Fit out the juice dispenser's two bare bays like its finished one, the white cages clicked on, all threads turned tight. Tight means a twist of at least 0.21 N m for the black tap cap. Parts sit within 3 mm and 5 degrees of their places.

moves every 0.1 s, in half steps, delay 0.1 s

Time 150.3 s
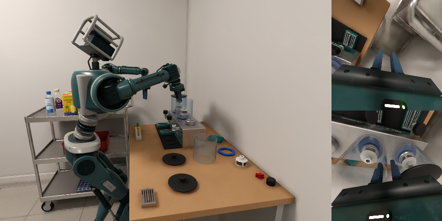C515 R526569584521597514444500583022e506514502 L459574641500600500450500587022e384516646

hold
R500480500
R500456500
R503444496
R509446489500500500540
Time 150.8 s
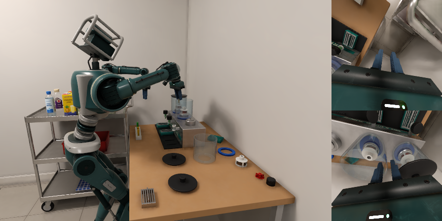C515 R526561583521597514444500583022e505511501 L459574641500600500450500587022e384516646

R526458467500504500540
R543468442500508500540
R557478425500514500540
R562482416500518500540
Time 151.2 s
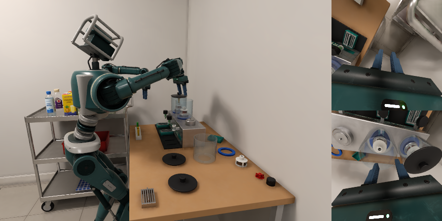C515 R535553572521597513449500586054e507508492 L459574641500600500450500587022e384516646

R564492412500520500540
R566500409498520500540e512500436
R566512411498518500538e509502439
R564522414500518500500
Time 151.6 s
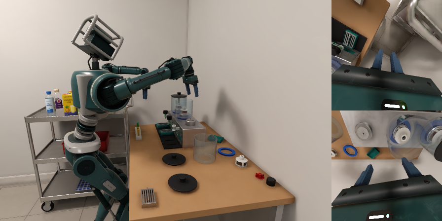C515 R551554549523597509464500593095e510508477 L459574641500600500450500587022e384516646

R561534418500520500500
R559546420500520500500
R555554425500518500500
R554562427500518500500
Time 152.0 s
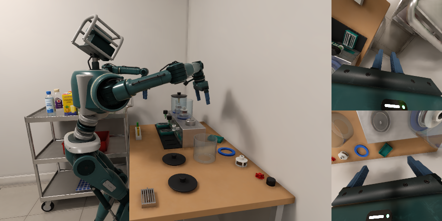C515 R562563534524597506476500597110e512514466 L459574641500600500450500587022e384516646

R552568431500520500500
R548572434500520500500
R547576436500520500500
R545578438500520498500
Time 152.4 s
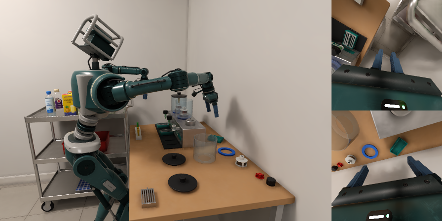C515 R573579519524597503491500600110e513522459 L459574641500600500450500587022e384516646

R543580440500518498500
R543582440500518500500
R541584443500518500500
R538582447500516500500e503532508
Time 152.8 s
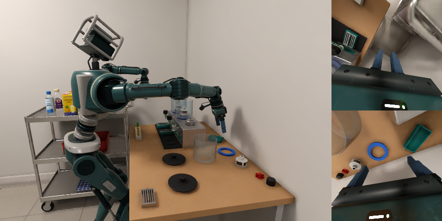C515 R583597505524597499505500600110e514531457 L459574641500600500450500587022e384516646

R533576456e503532510
R526568467
R514554482
R503536496
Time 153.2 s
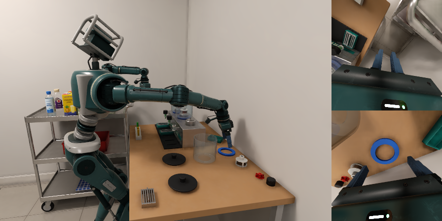C515 R588613498524597498509500600110e514538460 L459574641500600500450500587022e384516646

R500518500
hold
R500500502500502500500
hold
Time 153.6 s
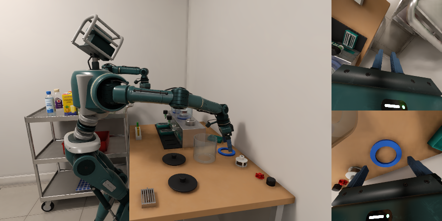C515 R588615498524597498509500600110e514540461 L459574641500600500450500587022e384516646

hold
hold
hold
R500518500
R500536500
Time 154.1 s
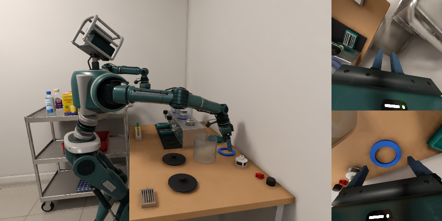C515 R588616498524597498510500600110e515540461 L459574641500600500450500587022e384516646

R500540500
R500530500
R498518500
hold
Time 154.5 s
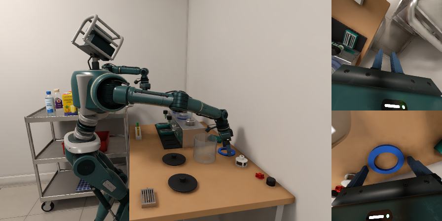C515 R588623498524597498510500600110e514544463 L459574641500600500450500587022e384516646

R500500500
R500500500500500500479
hold
hold
hold
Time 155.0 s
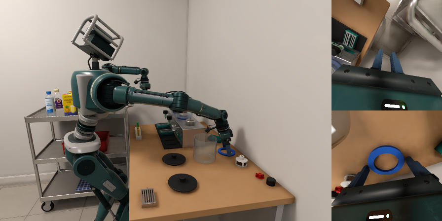C515 R588623498524597498510500600096e514544463 L459574641500600500450500587022e384516646

hold
hold
R500500500500500500493
R500500500500500500504
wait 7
R500480500
R500456500500498500500
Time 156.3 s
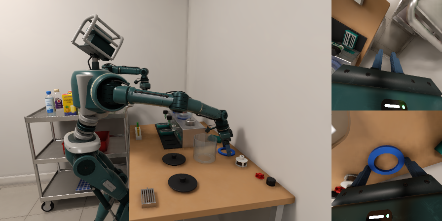C515 R588622498524597498510500600095e514543462 L459574641500600500450500587022e384516646

R497432504500492500500
R489416509500484500500
R478408517500480500500
R469410524500478500500
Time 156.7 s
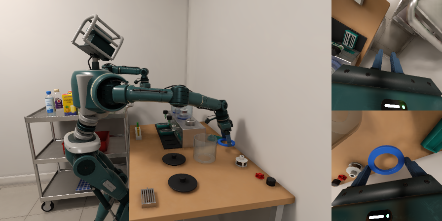C515 R585604500525597501499500600095e514534456 L459574641500600500450500587022e384516646

R454420534498478500500
R441432543498478500500
R434440550500478500500
R432442551500478502500e493466491
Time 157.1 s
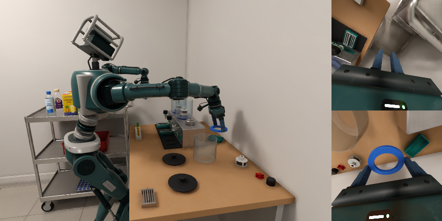C515 R573588509525597504482501598095e512526450 L459574641500600500450500587022e384516646

R432442553500478502500e494466497
R432442555500478502500e497472504
R430444553500478502500e497472506
R430444551500478500500
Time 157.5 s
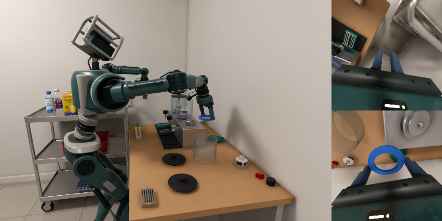C515 R558575521523597508466500594095e511519450 L459573641500600500450500587022e384516646

R432446551500478500500
R436452550500480502500
R447476541500486502500
R457502531500492500500
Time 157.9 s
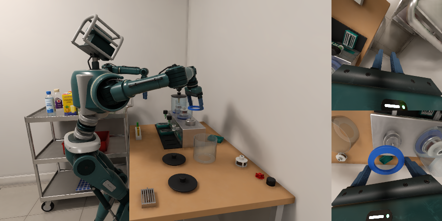C515 R543566532522597512452500588095e511514454 L459574641500600500450500587022e384516646

R474534519500496500500
R489552509
R498550502
R500536500
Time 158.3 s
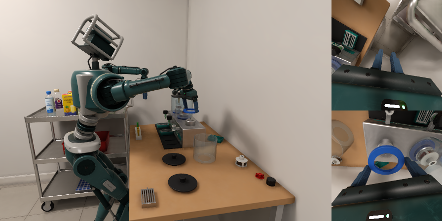C515 R541575534522597512451500587095e512518455 L459574641500600500450500587022e384516646

R500518500
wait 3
R500500500
hold
hold
R500514500
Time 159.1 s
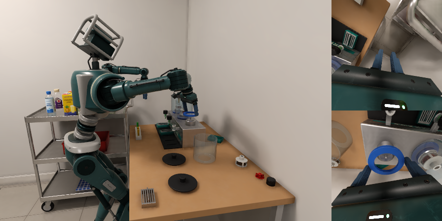C515 R541578535522597512451500587095e512519455 L459574641500600500450500587022e384516646

R500530500e500504498
R500538500
R500540500
R500542500
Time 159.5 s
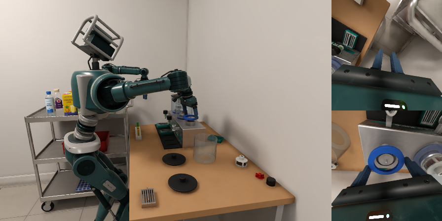C515 R541585534522597512451500587095e512521456 L459574641500600500450500587022e384517646

R498540500
R500534500
R500526500
R500514500
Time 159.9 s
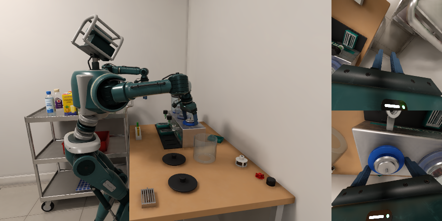C515 R541593534522597512451500587095e513524456 L459574641500600500450500587022e384517646

hold
hold
R500500500500498500515
hold
hold
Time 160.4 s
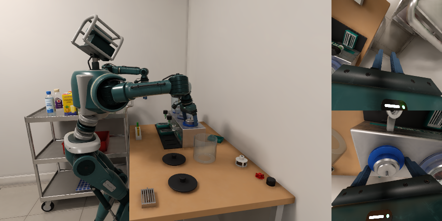C515 R540593535522597512450500587095e513524456 L459574641500600500450500587022e384517646

hold
hold
hold
hold
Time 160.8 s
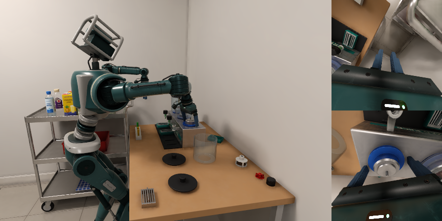C515 R540593535522597512450500587110e513524456 L459574641500600500450500587022e384517646

hold
R500478500
R500454500
R500432500
R496422500500500500460
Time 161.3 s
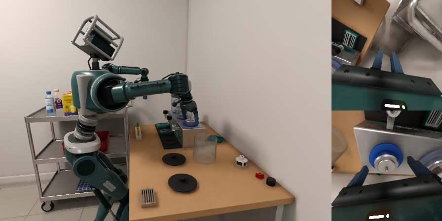C515 R540587535522597512450500587110e512521456 L459574641500600500450500587022e384517646

R482430504500502502460
R463448513498500502460e495468509
R436476522497500504460
R413504529495500507460
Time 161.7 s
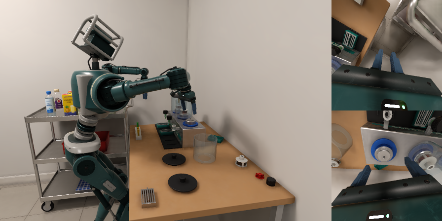C515 R535573536521597512451500587086e511515457 L459573641500600500450500587022e384516646

R403524532495500509460
R401532532495500509460
R399536530497500508467
R399534530497500508500e501498556
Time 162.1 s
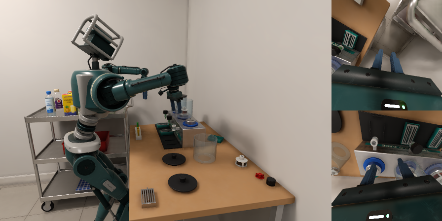C515 R510579544514599508451500587046e513515467 L459574641500600500450500587022e384516646

R401534532495500509500
R401534532495500509500
R399534532497500508500
R401534532497500508500
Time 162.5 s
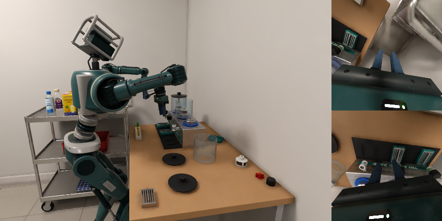C515 R491586551509600504451500587031e512516482 L459574641500600500450500587022e384516646

R401534532495500509500
R401532532495500509500
R401534530497500508500e475516580
R407536529499500508500e471518576
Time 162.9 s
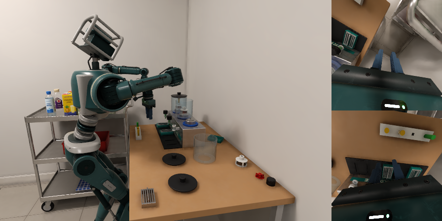C515 R469593558503600501451501587031e508520501 L459574641500600500450500587022e384517646

R426538523
R450538516
R475538509
R492532503
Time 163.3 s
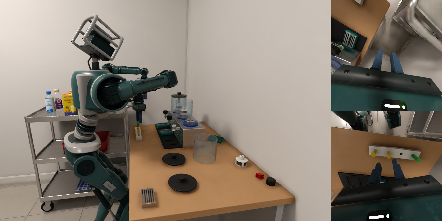C515 R454602563500600500451500587031e503525511 L459574641500600500450500587022e384516646

R500518500
hold
hold
hold
R500500500
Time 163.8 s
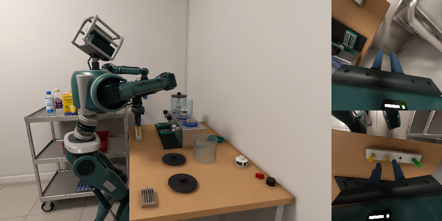C515 R454605563500600501451499587031e503526512 L459574641500600500450500587022e384516646

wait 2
R500518500
R498536502
R498538502498500500500
R500528502
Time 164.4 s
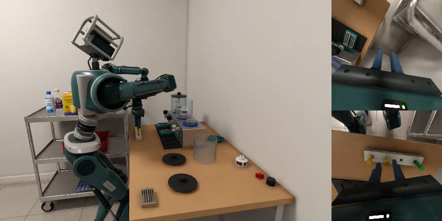C515 R454611563500600500451500587031e503530513 L459574641500600500450500587022e384517646

R498516498
hold
R500500500
R500500502500500500478
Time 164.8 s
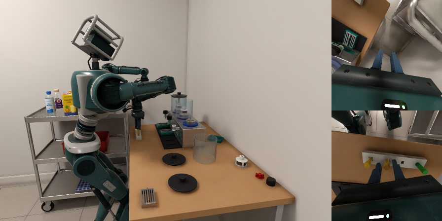C515 R454613563500600500451500587031e502531514 L459574641500600500450500587022e384516646

hold
R500500500
hold
hold
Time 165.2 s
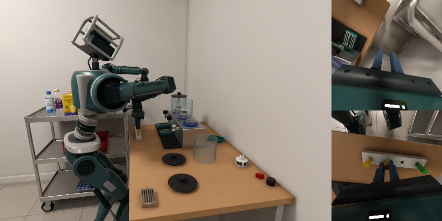C515 R454613563500600500451500587013e502531514 L459574641500600500450500587022e384516646

hold
R500500500500500500495
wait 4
R500482500
R502462500
R514446500
R529438503
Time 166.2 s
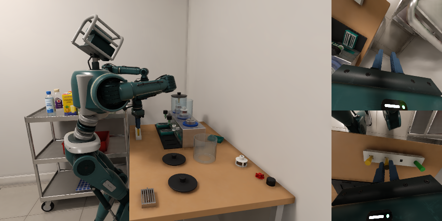C515 R454608563500600500451500587014e503527512 L459574641500600500450500587022e384516646

R545430505
R557422507
R565420506
R567422506
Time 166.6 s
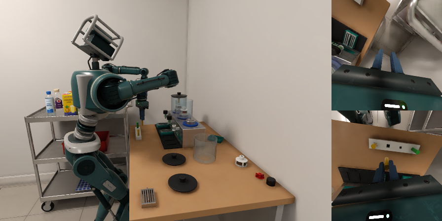C515 R465591564500600500451500587014e507519503 L459574641500600500450500587022e384517646

R569422508e506464465
R569424508e502464469
R571426507
R573428507
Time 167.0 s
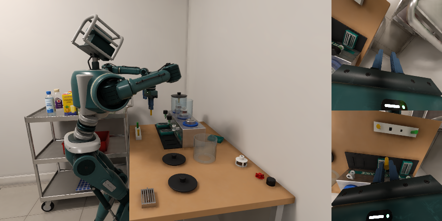C515 R482572566500600500451500587014e508512496 L459574641500600500450500587022e384516646

R578430509
R580434508
R582438510
R584440510
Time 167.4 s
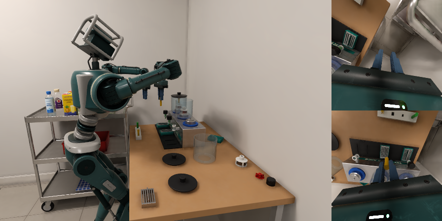C515 R497558567499600500451500587014e507508493 L459574641500600500450500587022e384516646

R588444510
R590450509
R592456511
R590466511
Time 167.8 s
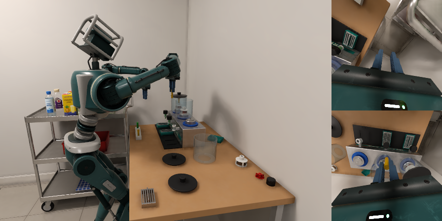C515 R517546569499600500451500587014e505506498 L459574641500600500450500587022e384516646

R578490509
R561516507
R537542504
R514558502
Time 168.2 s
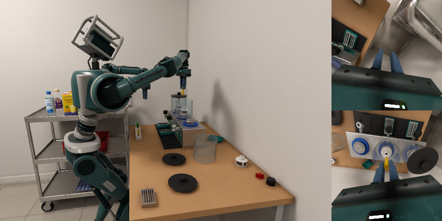C515 R532546571499600500451500587014e503509504 L459574641500600500450500587022e384516646

R504564500
R502562500
R500550500
R498536500
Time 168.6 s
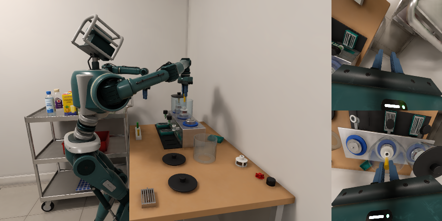C515 R534559571500600500451500587014e506515502 L459574641500600500450500587022e384516646

R498518500
R500506500
hold
hold
hold
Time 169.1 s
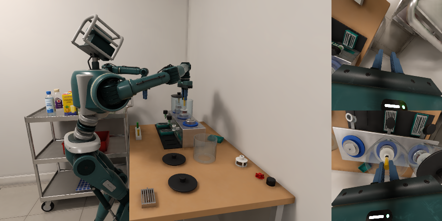C515 R533563571500600500451500587014e507516501 L459574641500600500450500587022e384516646

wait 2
R500508500e500498498
R500514502e498496498
R500514502e500504498
R500512500
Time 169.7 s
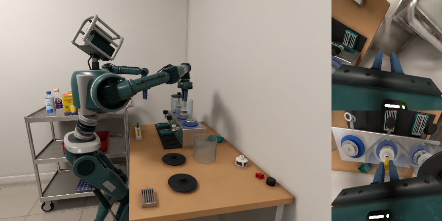C515 R533565571500600500451500587014e507516501 L459574641500600500450500587022e384516646

hold
R500502500
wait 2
R500508500
R500516500
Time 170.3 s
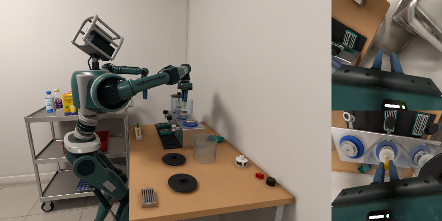C515 R533566571500600500451500587014e507517501 L459574641500600500450500587022e384516646

R500518500
R500512500
R500506500
hold
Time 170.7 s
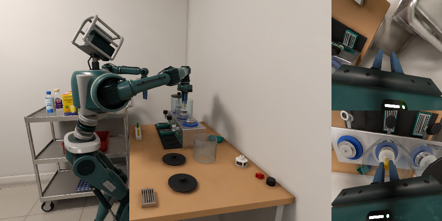C515 R533569571500600500451500587014e507519501 L459574641500600500450500587022e384516646

hold
R500500500500500500518
hold
hold
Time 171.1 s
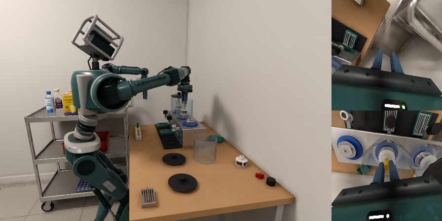C515 R533569571500600500451500587023e507519501 L459574641500600500450500587022e384516646

hold
hold
hold
hold
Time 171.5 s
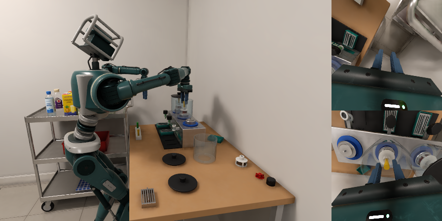C515 R533569571500600500451500587032e507519501 L459574641500600500450500587022e384516646

hold
hold
R500480500
R500456500
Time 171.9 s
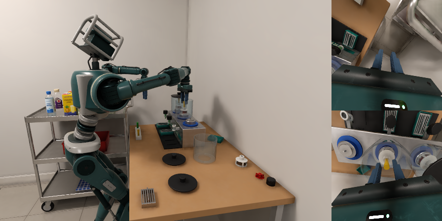C515 R533569571500600500451500587032e507518501 L459574641500600500450500587022e384516646

R494434501
R486426504
R465442508
R437466512
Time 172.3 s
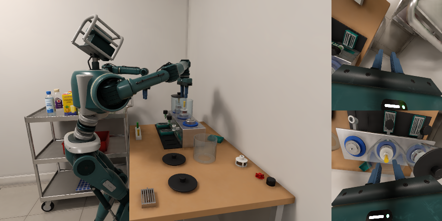C515 R531555571500600500451500587032e505511502 L459574641500600500450500587022e384516646

R415494516
R403514518
R398528520
R398534520e495500509
